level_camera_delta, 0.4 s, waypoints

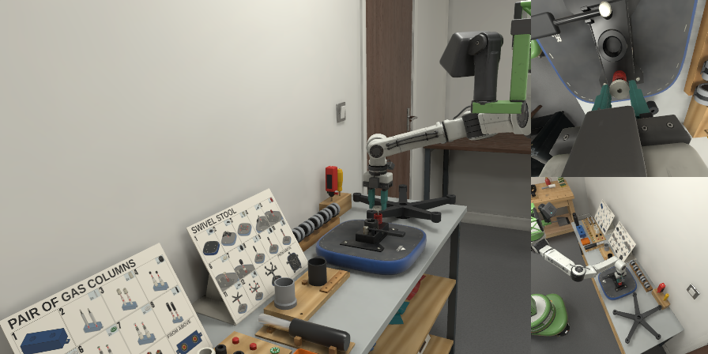R 376 571 1665, 0 100 0, -84 0 55, 35. Base. Camera 729, -2 25 97, 100 6 0

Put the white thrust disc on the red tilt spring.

R499504499500500500466 B500500500
